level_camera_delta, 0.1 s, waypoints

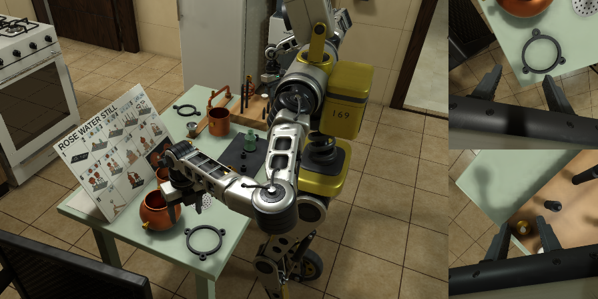R 230 884 1483, 15 97 -21, -83 1 -56, 42. L -107 796 722, 0 100 0, 88 0 48, 66. Base. Camera 945, 0 62 78, 100 0 0

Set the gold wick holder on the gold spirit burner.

R500500500499500500468 L500500500 B500500500
